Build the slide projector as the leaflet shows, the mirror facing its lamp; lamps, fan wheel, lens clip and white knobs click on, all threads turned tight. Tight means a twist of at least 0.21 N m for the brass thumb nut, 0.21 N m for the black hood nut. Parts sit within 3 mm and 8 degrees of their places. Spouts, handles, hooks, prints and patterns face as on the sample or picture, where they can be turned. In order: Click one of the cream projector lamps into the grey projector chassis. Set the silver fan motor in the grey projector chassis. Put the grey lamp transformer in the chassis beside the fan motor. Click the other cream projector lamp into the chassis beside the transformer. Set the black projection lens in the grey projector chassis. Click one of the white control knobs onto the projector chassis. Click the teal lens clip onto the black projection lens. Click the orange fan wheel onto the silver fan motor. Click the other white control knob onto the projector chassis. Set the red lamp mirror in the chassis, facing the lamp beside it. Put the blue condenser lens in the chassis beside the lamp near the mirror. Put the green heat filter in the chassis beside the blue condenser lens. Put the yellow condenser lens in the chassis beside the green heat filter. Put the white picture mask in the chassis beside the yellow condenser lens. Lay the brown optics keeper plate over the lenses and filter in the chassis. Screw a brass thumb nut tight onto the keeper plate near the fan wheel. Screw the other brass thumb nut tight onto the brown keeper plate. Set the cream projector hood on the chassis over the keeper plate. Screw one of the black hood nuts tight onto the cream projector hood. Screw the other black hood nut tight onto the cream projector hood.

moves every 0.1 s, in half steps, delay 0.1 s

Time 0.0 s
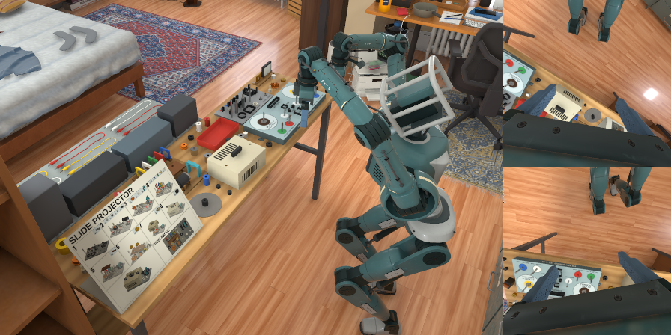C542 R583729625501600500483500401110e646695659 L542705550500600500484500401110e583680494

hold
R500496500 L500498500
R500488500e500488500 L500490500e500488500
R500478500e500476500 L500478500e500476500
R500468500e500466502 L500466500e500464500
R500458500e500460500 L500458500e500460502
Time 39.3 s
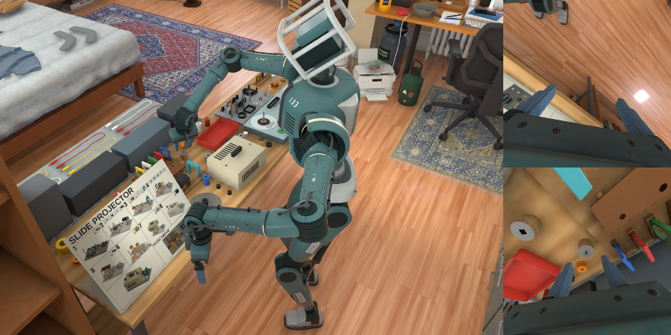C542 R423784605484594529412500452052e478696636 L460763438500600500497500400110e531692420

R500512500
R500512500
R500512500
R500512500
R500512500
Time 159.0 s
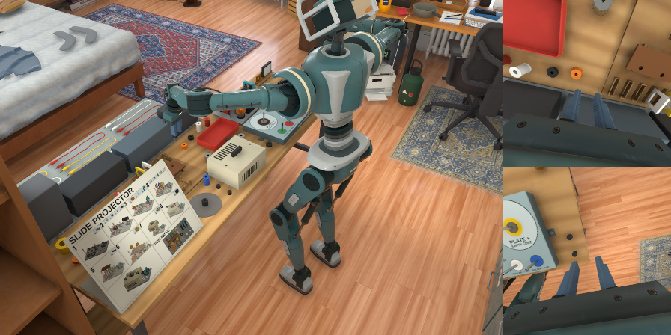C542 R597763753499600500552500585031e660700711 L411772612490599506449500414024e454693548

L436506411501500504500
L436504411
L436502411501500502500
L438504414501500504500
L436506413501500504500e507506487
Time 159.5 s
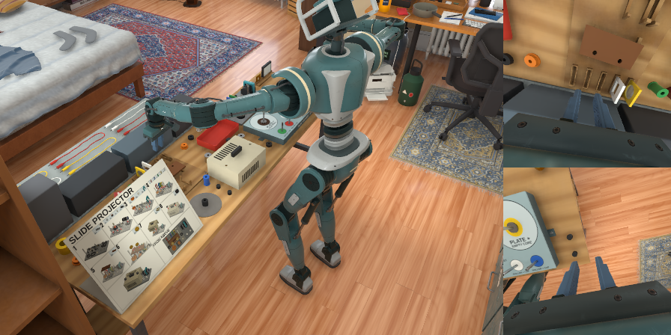C542 R597763753500600500552500586031e660700711 L395774587487599507449500414024e458696539

L438508414501500504500e501504496
L442510421e499506504
L458516441501500502500e494508509
L473516465
L489510485
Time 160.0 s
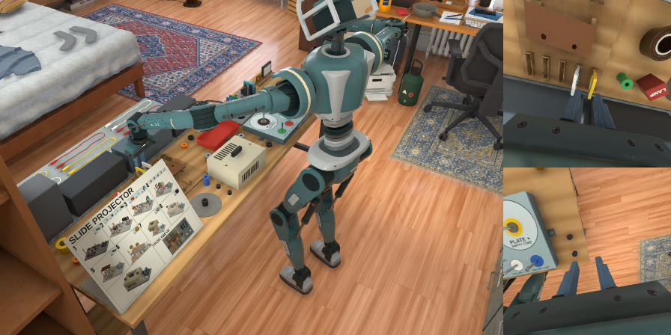C542 R597763753500600500552500585031e660700711 L382777569485598509449500414024e457698540

hold
hold
L500518500
L500536500
L500544500
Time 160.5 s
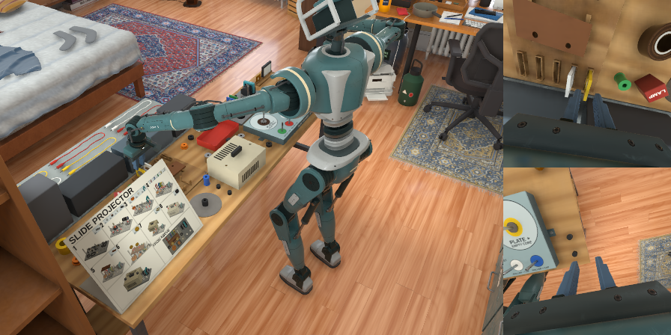C542 R597763753500600500552500585031e660700711 L382781569485598509449500414024e456699541

L500538500
L500522500
L500508498
hold
L502500500500500500476
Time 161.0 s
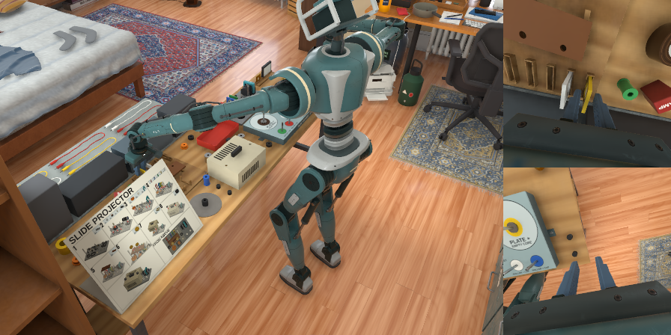C542 R597763753500600500552500586031e660700711 L382786569485598509449500414024e456702543

hold
L500500500
hold
hold
hold
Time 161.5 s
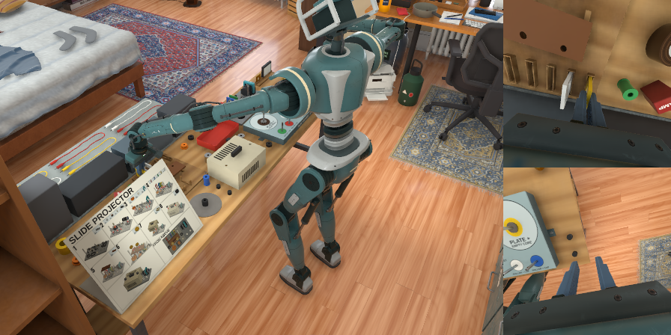C542 R597763753500600500552500585031e660700711 L382786569485598509449500414005e456702543

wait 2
L500472500
L501442504
L509418516
L519412535
L533428561
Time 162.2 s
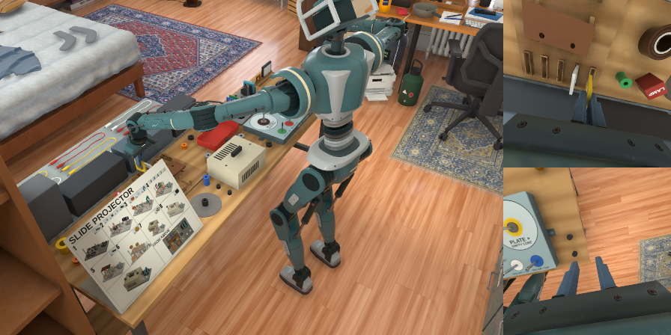C542 R597763753500600500552500585031e660700711 L384771573485598509449500414005e458697538

L545452582e505478497
L550472594
L554484597
L555494597
L554500597
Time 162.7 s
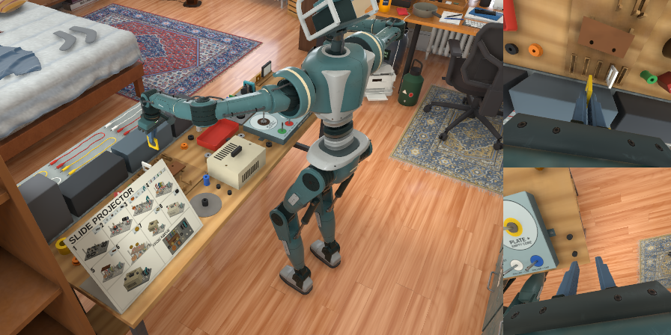C542 R597763753500600500552500585031e660700711 L397763597485598508449499414005e457693540

L555502597e483486547
L557502598e484484552
L558502596e485486556
L558502596
L556500595
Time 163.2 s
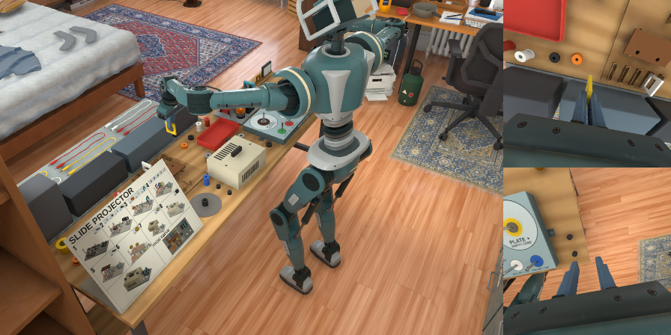C542 R597763753500600500552500586031e659700711 L410764620485598508449499414005e454690551

L556502593
L559502592e493492574
L560500594e498488580
L560502594e503490585
L560502594
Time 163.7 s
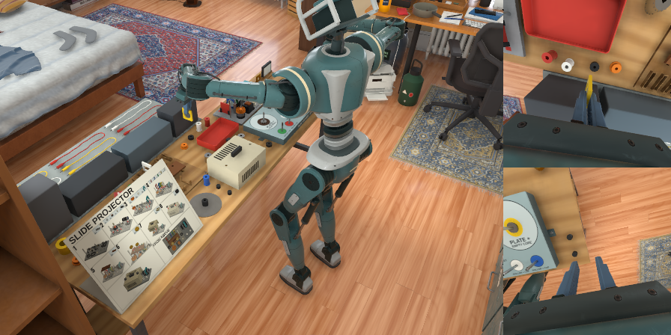C542 R597764753500600500552500586031e659700711 L427764649485598508449499414005e451687575

L561500592
L563500591
L566502589e522500589
L567502592
L566502587
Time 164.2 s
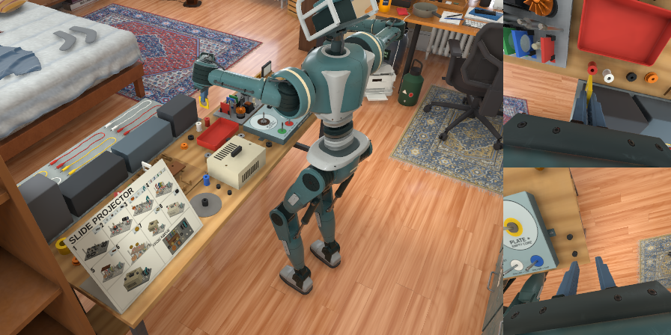C542 R597763753500600500552500585031e660700711 L443765674485598508449499414005e456688598

L568500586
L571500584e544510584
L575502583e552506584
L578504580
L579508574
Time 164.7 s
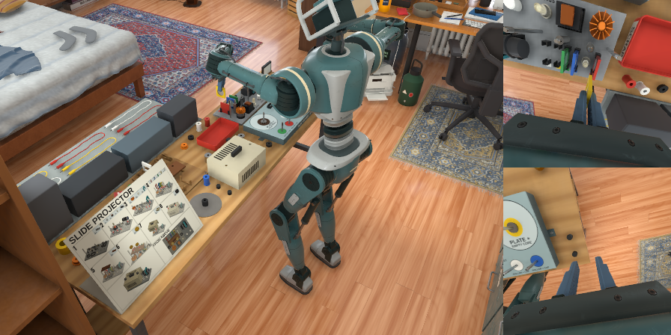C542 R597763753500600500552500585031e660700711 L463765697485598508449499414005e468691620

L574518562
L565534548
L541546528
L514550509e517526514
L500534500
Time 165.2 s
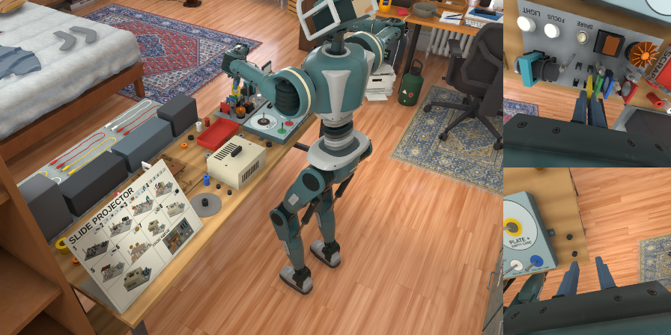C542 R597763753500600500552500586031e660700711 L476775708485598508449499414005e479698631

hold
hold
hold
L500502500500498500500
L500508500
L500512500
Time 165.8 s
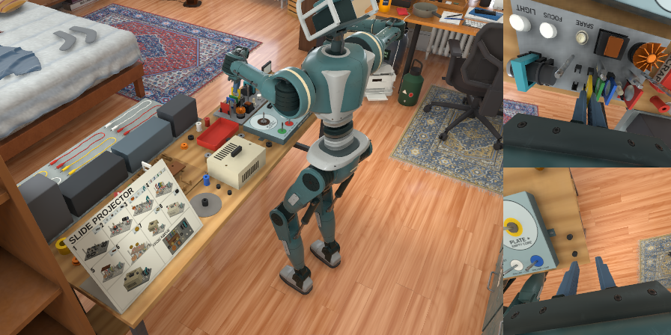C542 R597763753500600500552500586031e660700711 L476776708485598509449500414005e480699632

L500512500
L500510500
L500510500
L500512500
L500512500
